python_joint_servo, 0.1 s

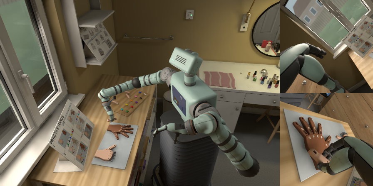R joints 44 51 -30 74 126 -100 -46, 506 -279 851, 0 -2 -100, -6 100 -2, 13, tips 13 27 104, 18 52 105, 3 52 105. L joints -3 83 62 123 131 -90 37, 356 363 1250, 38 -18 -91, -82 38 -42, 81, tips 13 10 103, 18 -89 104, 3 -90 105. Torso joints 253. Base. Camera 631 926 1930, -23 -78 -58, -95 31 -3
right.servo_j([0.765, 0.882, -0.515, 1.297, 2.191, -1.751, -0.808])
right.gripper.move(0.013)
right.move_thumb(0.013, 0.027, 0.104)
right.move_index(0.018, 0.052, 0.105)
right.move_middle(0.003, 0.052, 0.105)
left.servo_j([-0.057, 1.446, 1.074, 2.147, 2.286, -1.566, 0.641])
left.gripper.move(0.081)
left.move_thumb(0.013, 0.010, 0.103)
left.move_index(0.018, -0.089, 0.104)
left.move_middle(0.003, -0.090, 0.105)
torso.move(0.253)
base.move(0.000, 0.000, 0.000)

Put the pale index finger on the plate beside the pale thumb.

right.servo_j([0.763, 0.826, -0.545, 1.410, 2.048, -1.598, -0.641])
right.gripper.move(0.000)
right.move_thumb(0.014, 0.037, 0.101)
right.move_index(0.018, 0.045, 0.104)
right.move_middle(0.004, 0.049, 0.104)
